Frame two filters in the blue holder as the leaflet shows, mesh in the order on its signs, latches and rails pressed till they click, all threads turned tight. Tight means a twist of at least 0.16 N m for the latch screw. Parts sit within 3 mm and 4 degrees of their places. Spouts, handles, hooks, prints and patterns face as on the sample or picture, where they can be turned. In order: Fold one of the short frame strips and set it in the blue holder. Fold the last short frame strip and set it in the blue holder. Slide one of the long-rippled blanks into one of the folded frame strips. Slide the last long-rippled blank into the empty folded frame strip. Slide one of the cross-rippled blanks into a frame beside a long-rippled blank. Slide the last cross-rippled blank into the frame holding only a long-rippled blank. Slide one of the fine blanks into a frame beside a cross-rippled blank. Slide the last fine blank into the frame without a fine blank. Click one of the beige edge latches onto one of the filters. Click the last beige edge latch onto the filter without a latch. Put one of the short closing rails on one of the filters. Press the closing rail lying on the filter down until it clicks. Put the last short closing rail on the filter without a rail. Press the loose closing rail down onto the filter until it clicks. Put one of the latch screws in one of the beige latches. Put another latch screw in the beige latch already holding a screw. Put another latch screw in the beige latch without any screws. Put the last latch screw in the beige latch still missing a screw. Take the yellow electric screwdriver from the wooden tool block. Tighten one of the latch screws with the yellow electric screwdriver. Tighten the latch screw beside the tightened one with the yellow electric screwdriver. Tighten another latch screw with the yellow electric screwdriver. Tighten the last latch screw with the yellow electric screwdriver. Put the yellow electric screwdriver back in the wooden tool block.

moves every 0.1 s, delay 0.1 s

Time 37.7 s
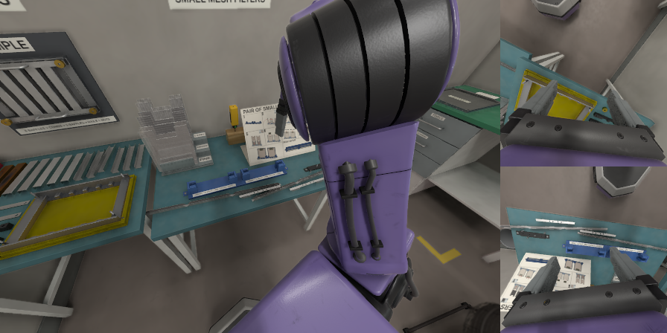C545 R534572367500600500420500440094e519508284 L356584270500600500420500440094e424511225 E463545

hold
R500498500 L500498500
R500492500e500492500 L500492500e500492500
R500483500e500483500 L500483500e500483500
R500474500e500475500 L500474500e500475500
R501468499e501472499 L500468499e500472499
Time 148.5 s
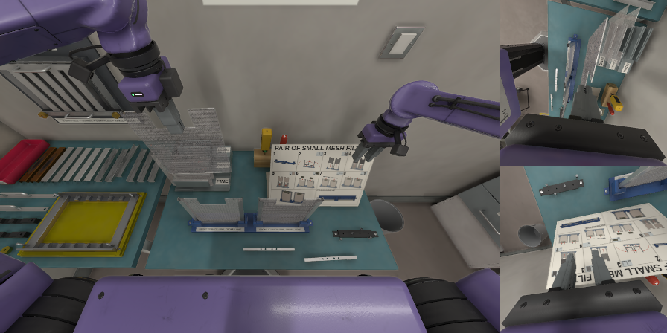C555 R594610336500600500400500500032e620534260 L461563318506600501500499600002e393521266 E500555

L521508456499500499500e493506500
L511513476
L503511492
hold
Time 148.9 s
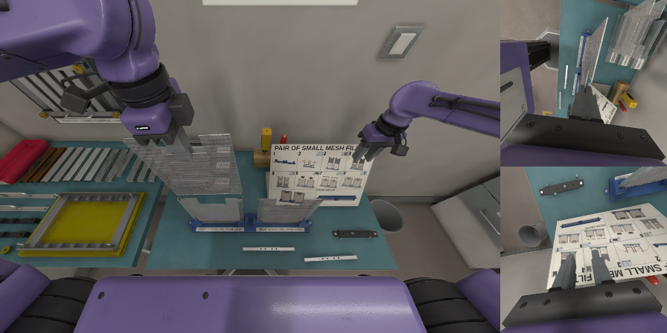C555 R594610337500600500400500500032e620534260 L468564302507600501500499600002e391523264 E500555

L500502500
hold
hold
L501509499
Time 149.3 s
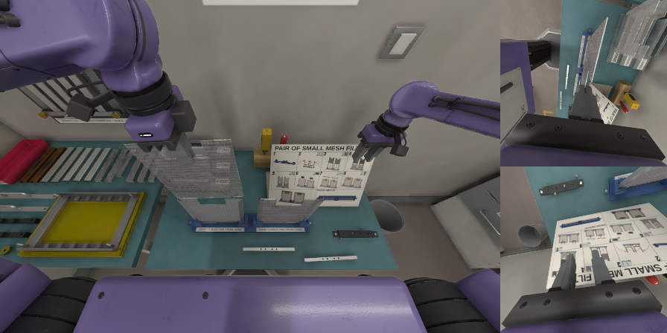C555 R594610336500600500400500500032e620534259 L469566301507600500500500600002e390523264 E500555

L501518499
L501521500
L501517500
L500510503
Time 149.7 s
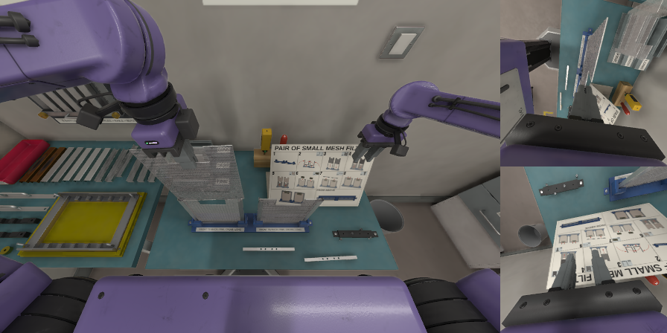C555 R594610336500600500400500500032e620534259 L469571301507600500501500600002e390525266 E500555

L500505505
L500501508
L499500508
L496500506
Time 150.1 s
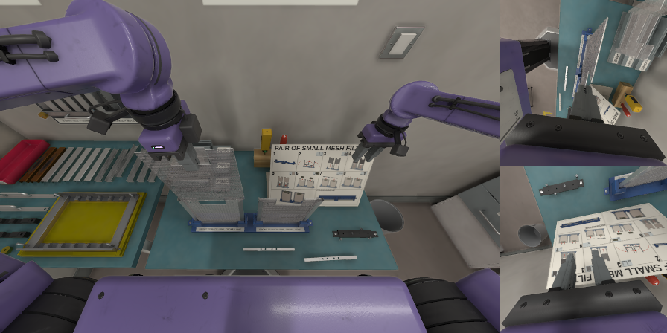C555 R594610336500600500400500500032e620534260 L469572303507600500500500600002e390525267 E500555

L493500503
L491500501
L490500500
L493502500
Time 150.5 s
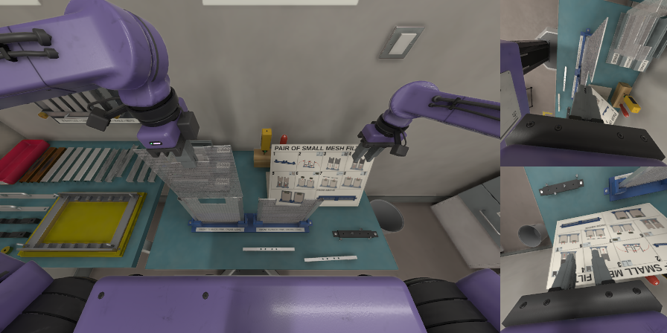C555 R594610336500600500400500500032e620534259 L467573304507600500500500600002e389526266 E500555

L496505500
L498507500
L499509500
L503512499500500502500
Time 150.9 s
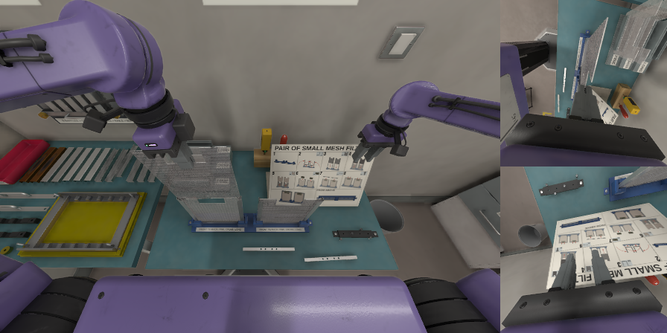C555 R594610336500600500400500500032e620534259 L465574304507600500500500600002e387527266 E500555

L507516499500500504500e507499510
L510518498500500505500
L511518499500500506500
L508513499
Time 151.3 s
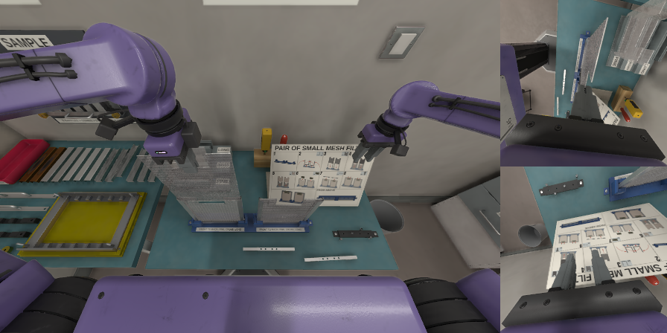C555 R594610336500600500400500500032e620534260 L467578304504600500500500600002e389527268 E500555

hold
hold
hold
L500500500
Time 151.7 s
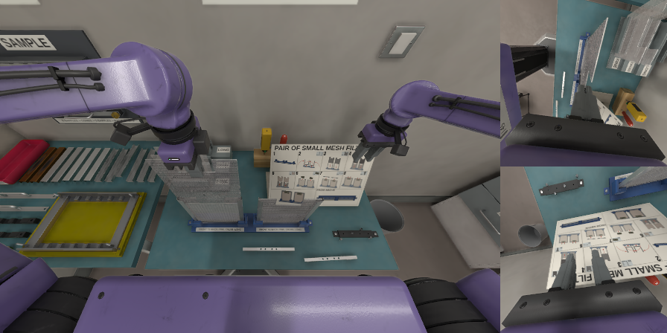C555 R594610336500600500400500500032e620534259 L469582304500600500500500600002e392525270 E500555

hold
L501512500
L501535499
L500556498
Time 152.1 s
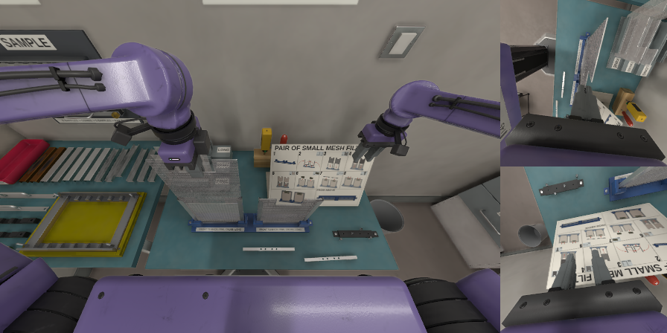C555 R594610336500600500400500500032e620534259 L469582304500600500500500600002e392526271 E500555

L500568499e496523522
L500570499e498525524
L500571499e502527526
L500567499e503525524
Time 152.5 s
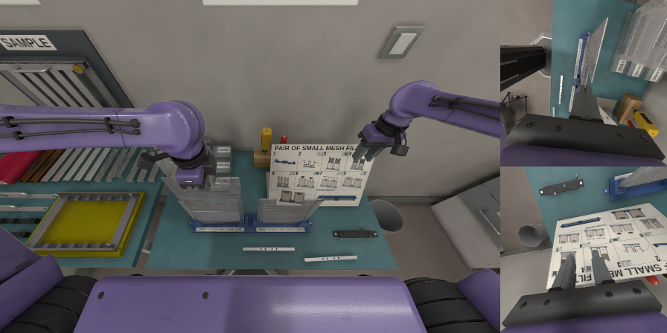C555 R594610336500600500400500500032e620534259 L470606303500600500500500600002e392534279 E500555

L500560499e505524522
L500549499
L500537499
L500523499
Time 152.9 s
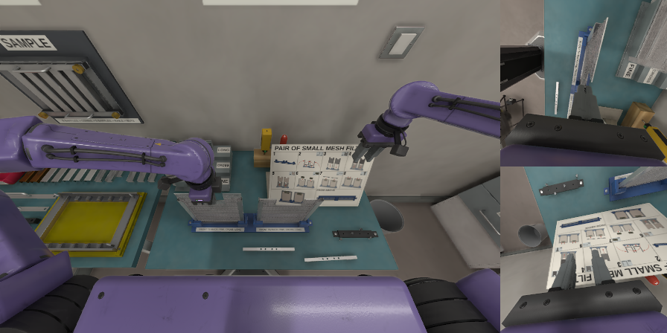C555 R594610336500600500400500500032e620534259 L470624303500600500500500600002e393540285 E500555

L500511500
L500504500
hold
hold
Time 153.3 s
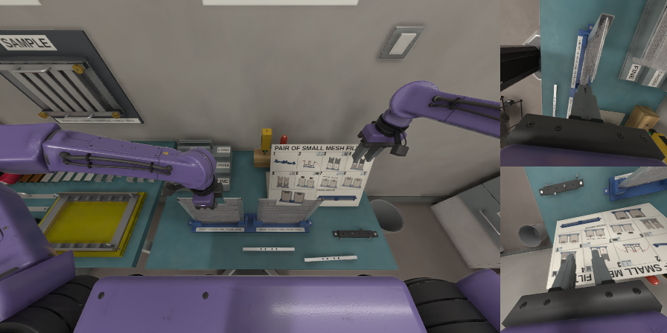C555 R594610337500600500400500500032e620534260 L470630303500600500500500600002e394542287 E500555

hold
L500501500500500500521
hold
hold
hold
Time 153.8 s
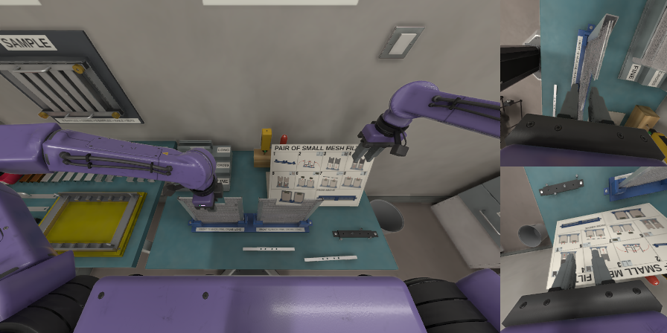C555 R594610336500600500400500500032e620534260 L470630303500600500500500600023e394542287 E500555

hold
hold
L500485500
L499470501
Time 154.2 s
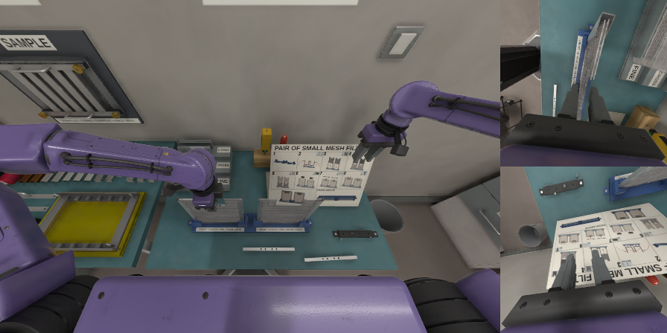C555 R594610336500600500400500500032e620534260 L470630303500600500500500600023e394542287 E500555

L495453506e490485480
L489447513e486487477
L478451526
L468462537
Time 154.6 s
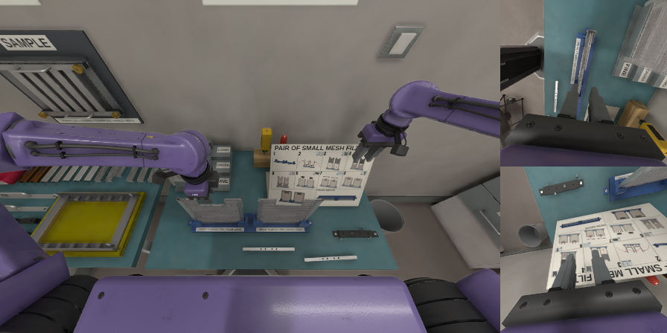C555 R594610336500600500400500500032e620534260 L467615306500600501500499600023e391538282 E500555

L461477546
L457488550
L456497552e489516497
L455503552
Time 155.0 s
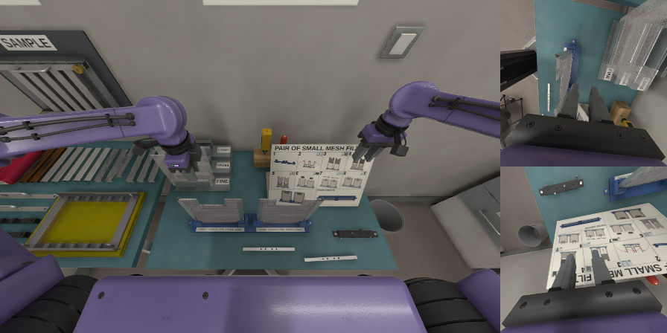C555 R594610336500600500400500500032e620534259 L455607321501600500500500600023e385539276 E500555

L455508552
L455512552
L458520549
L462529544
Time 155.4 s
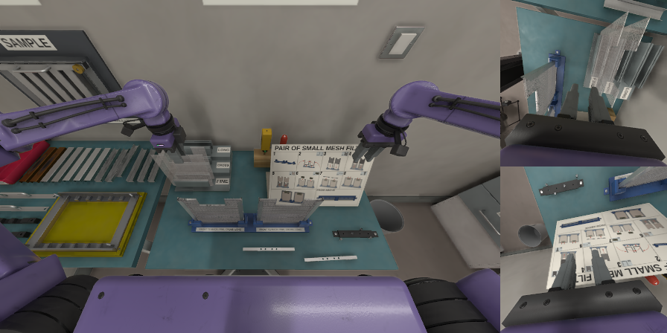C555 R594610336500600500400500500032e620534259 L440609338501600500501500600023e383544276 E500555

L474540529e501520512
L486544515e500520510
L495534505
L499519501
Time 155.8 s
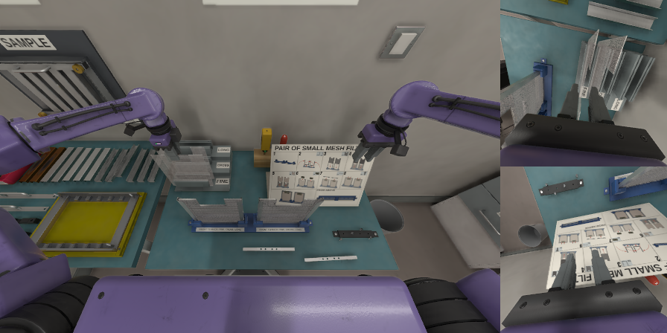C555 R594610336500600500400500500032e620534259 L432621347501600499501501600023e384550280 E500555

hold
hold
hold
hold
L500507500
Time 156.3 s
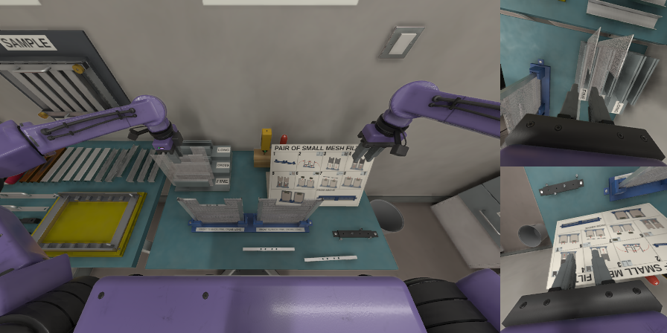C555 R594610336500600500400500500032e620534259 L432624348500600500500500600023e384552281 E500555

L501513500500501500500
L501516499
L501515500
L500513500
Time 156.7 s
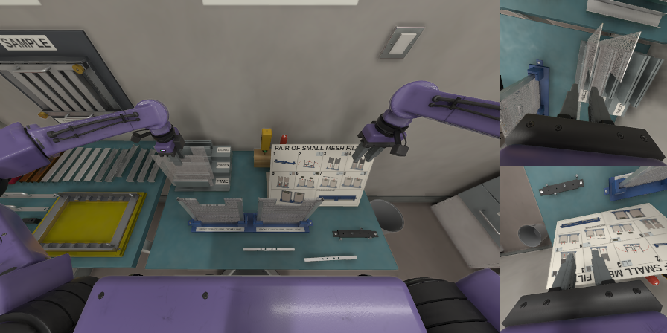C555 R594610336500600500400500500032e620534259 L432629347500600500501500600023e384553282 E500555

L500512500
hold
hold
L500501500
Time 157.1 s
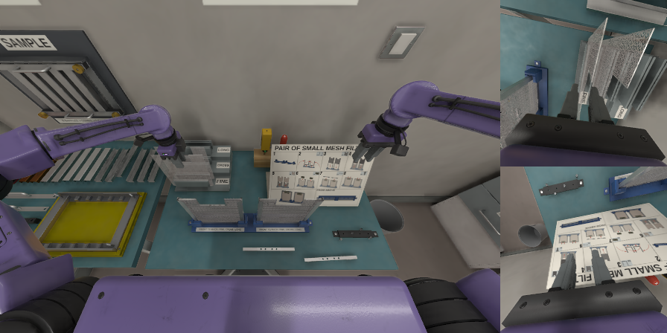C555 R594610336500600500400500500032e620534259 L432632348500600500501500600023e384554282 E500555

hold
hold
L500500500500500500478
hold
hold
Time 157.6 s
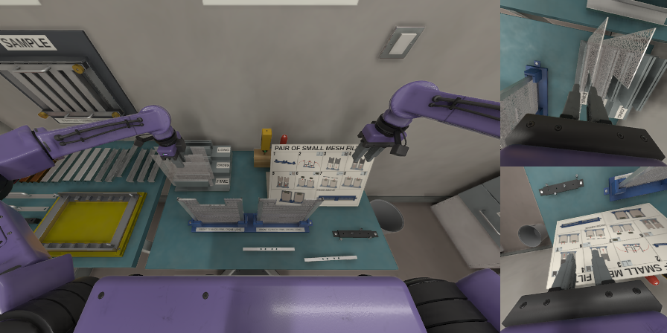C555 R594610336500600500400500500032e620534259 L432632348500600500501500600003e384554282 E500555

hold
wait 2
L500483500
L500466500e499490495
L500451500e499484492
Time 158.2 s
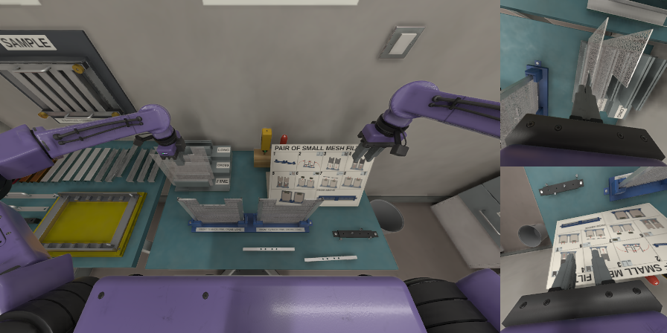C555 R594610336500600500400500500032e620534259 L432628347500600500501500600000e384552281 E500555

L503448498e500484493
L517451492
L534455484
L549460478500500499500
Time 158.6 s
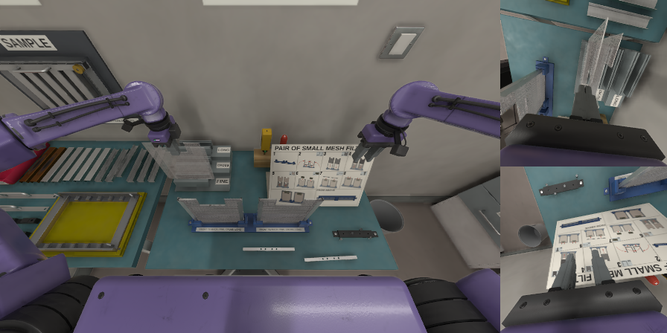C555 R594610336500600500400500500032e620534260 L435613346501600500501500600000e384548280 E500555

L556463474
L558466472499500499500e521475507
L559468472499500499500e524476508
L559469472499500498500
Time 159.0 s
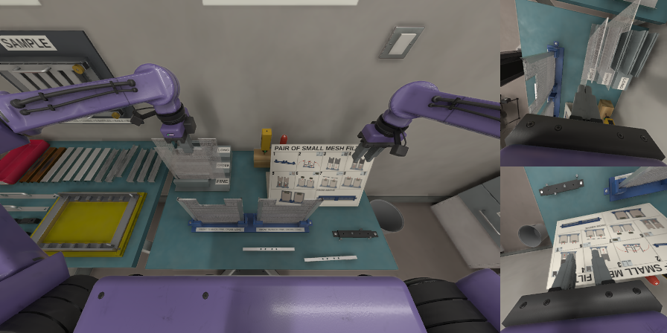C555 R594610336500600500400500500032e620534260 L453601338501600500501500600000e389539281 E500555

L560470472
L560469472500500498500
L561469472e535474506
L560469472500500498500
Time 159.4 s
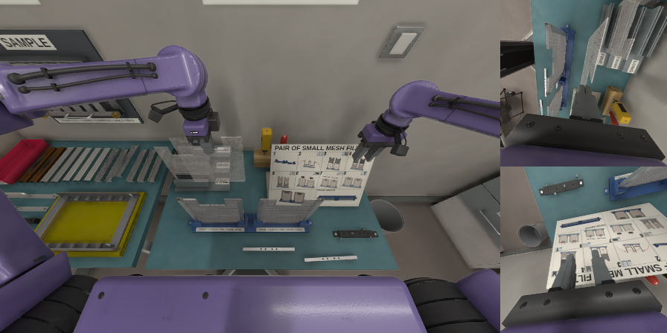C555 R594610336500600500400500500032e620534259 L476589327503600500501500600000e403527284 E500555

L560469472
L560469472
L560469472500500498500e544479500
L560470472
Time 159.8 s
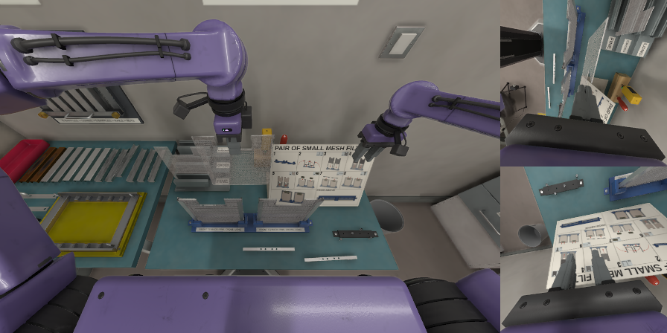C555 R594610336500600500400500500032e620534259 L493580319504600500501500600000e413521284 E500555

L560470472499500498500
L560470472500500498500
L560471472500500498500e549487493
L561475471500500498500
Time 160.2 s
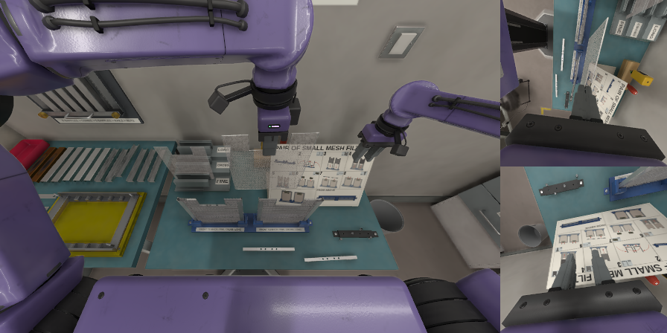C555 R594610336500600500400500500032e620534259 L516568308505600500501500600000e433513282 E500555

L558481472
L542493480500500498500
L522504490
L506508497
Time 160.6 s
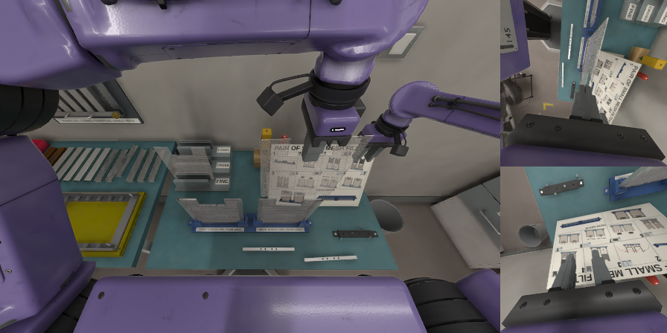C555 R594610336500600500400500500032e620534260 L531564301506600500501500600000e445512280 E500555

hold
hold
hold
L501500500
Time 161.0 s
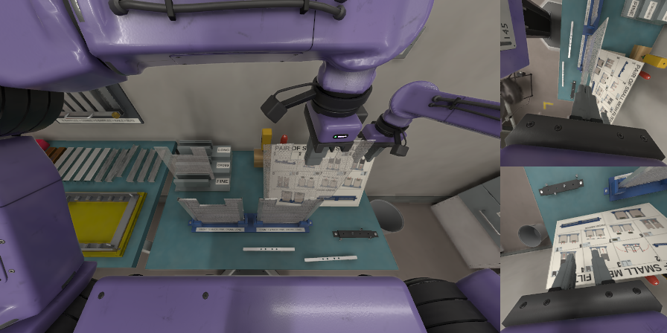C555 R594610336500600500400500500032e620534259 L532566301507600500501500600000e447512280 E500555

hold
hold
L499509500
L500517500
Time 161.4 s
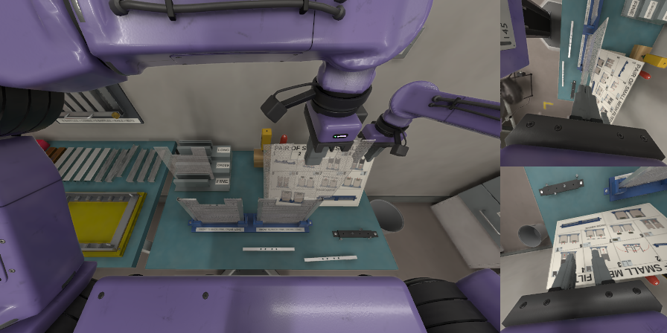C555 R594610336500600500400500500032e620534259 L532566301507600500501500600000e446512280 E500555

L500520500
L500516501
L500510503
L499505505
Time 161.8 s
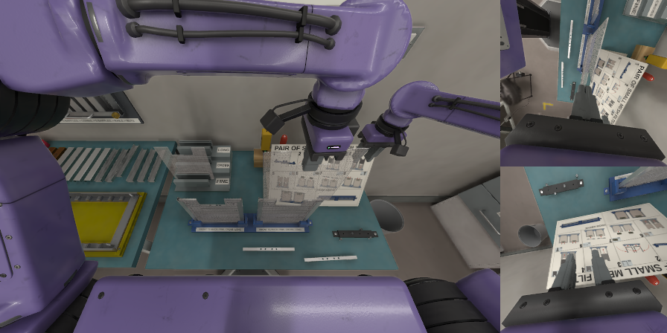C555 R594610336500600500400500500032e620534259 L532572301507600500501500600000e446513281 E500555

L499502506
L499500507e500505506
L497500505e497504505
L493499503
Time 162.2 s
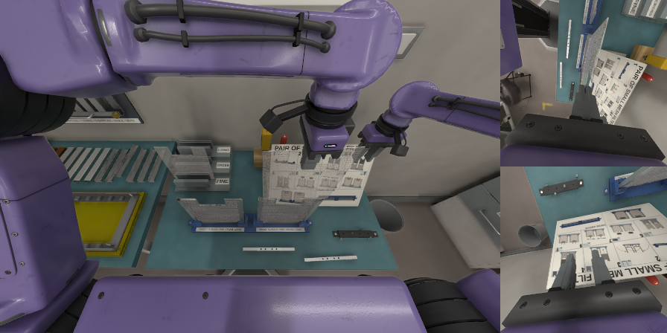C555 R594610336500600500400500500032e620534260 L532573303507600500501500600000e446514282 E500555

L490499501
L490500500
L492503500
L496505500
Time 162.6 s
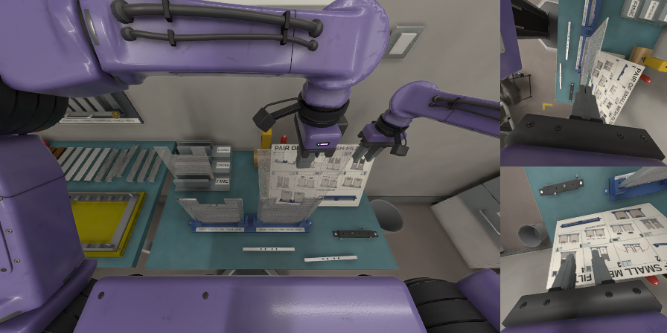C555 R594610336500600500400500500032e620534260 L529573304508600500501500600000e443514283 E500555

L498507500
L500509500
L503512499500500502500
L506516499500500504500
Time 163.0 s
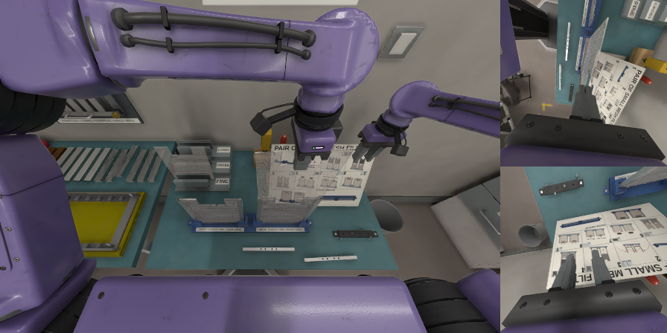C555 R594610336500600500400500500032e620534259 L528576304507600500501500600000e443515284 E500555

L509518499500500506500
L511518499500500506500
L508513499
L504507499
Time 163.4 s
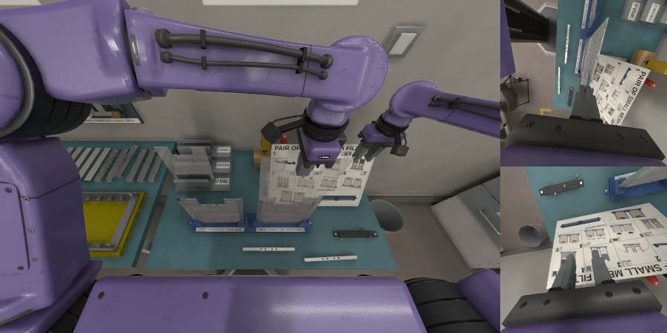C555 R594610336500600500400500500032e620534259 L531582303501600500501500600000e450516284 E500555

hold
hold
hold
hold
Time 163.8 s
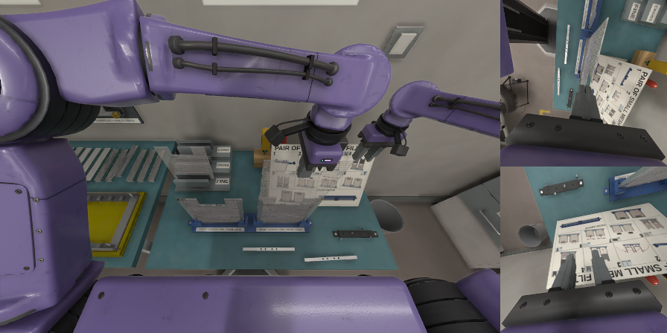C555 R594610336500600500400500500032e620534259 L532582303501600500501500600000e451516284 E500555

L501504500
L500523499
L500545498e504513513
L500562498
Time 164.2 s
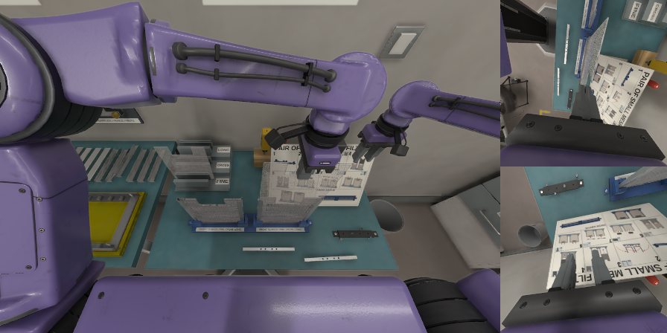C555 R594610336500600500400500500032e620534260 L532586303501600500501500600000e451516284 E500555

L500568499
L500570499
L499569499e514523516
L499564499e514524515
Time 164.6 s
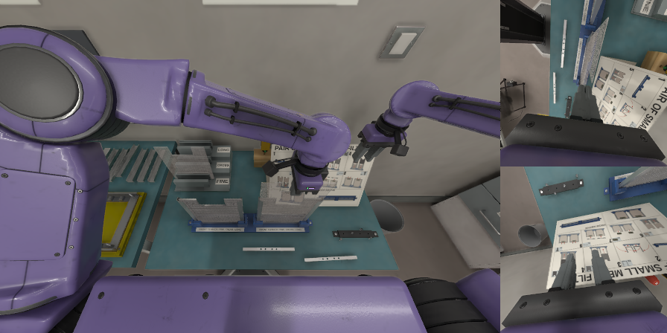C555 R594610336500600500400500500032e620534259 L532612303500600500501500600000e455524291 E500555

L499556499e514523513
L499543500
L500530500
L500516500
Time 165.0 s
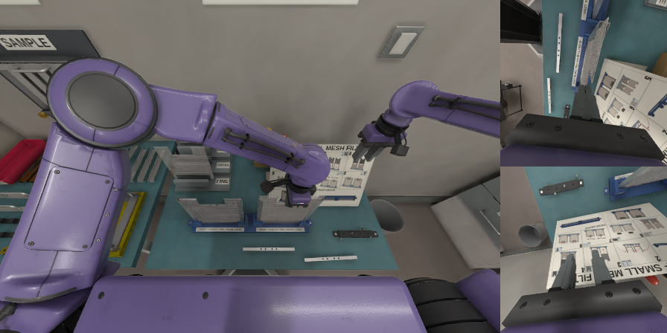C555 R594610336500600500400500500032e620534259 L532627303500600500501500600000e459530294 E500555

L500507500500500500500
hold
hold
hold
L500501500500500500522
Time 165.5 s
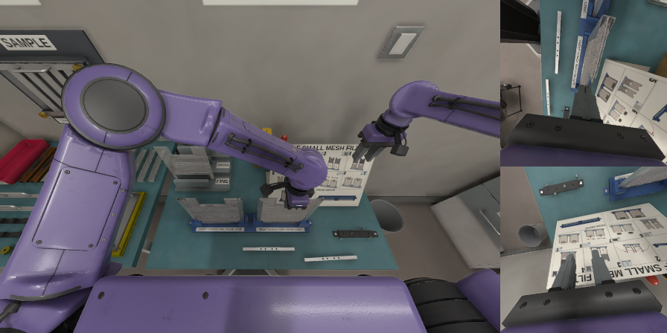C555 R594610336500600500400500500032e620534260 L532629303500600500501500600000e460532295 E500555

hold
hold
hold
hold
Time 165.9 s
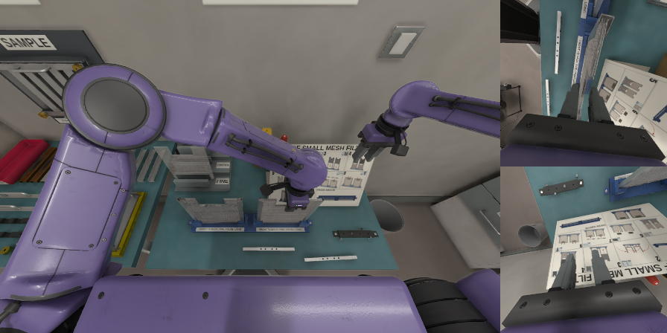C555 R594610336500600500400500500032e620534259 L532630303500600500501500600022e460532295 E500555

hold
hold
L500485500
L498470500
L493454504
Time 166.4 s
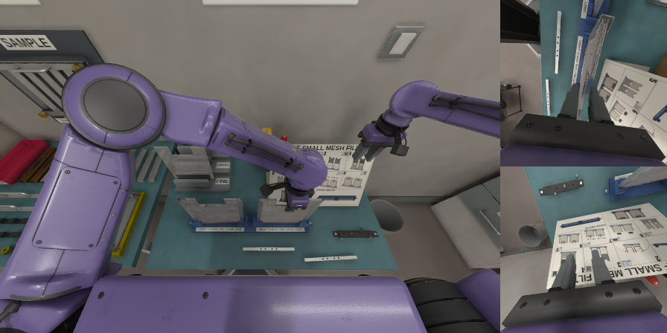C555 R594610336500600500400500500032e620534259 L532629303500600500501500600022e460531295 E500555

L484447508e471479493
L471451515
L458461522
L448474528
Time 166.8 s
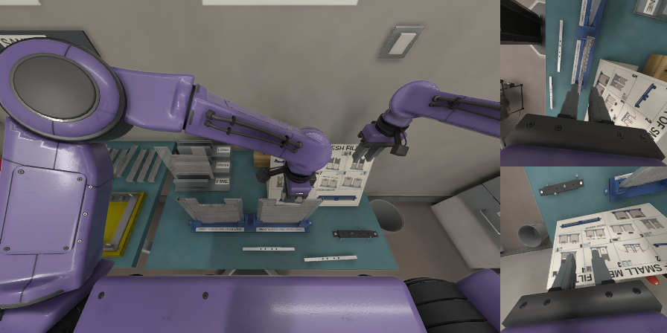C555 R594610337500600500400500500032e620534260 L528613305501600500501500600022e451525292 E500555

L443484531e448497500
L441493532e448503500
L440498532e450507500
L439502532e452509498
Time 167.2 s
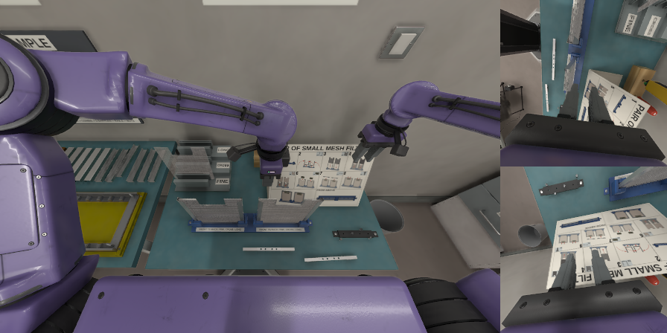C555 R594610336500600500400500500032e620534259 L508606316501600500501500600022e430523292 E500555

L439503532e454510496
L439504532e456512495
L440504532e459513494
L440504532e461515493
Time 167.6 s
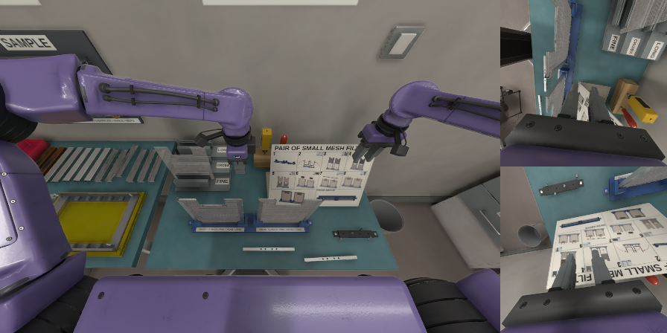C555 R594610336500600500400500500032e620534259 L490606325501600500501500600022e418526291 E500555

L440504532e464515492
L440503532e467515491
L440503532e470516491
L440504532e474516492
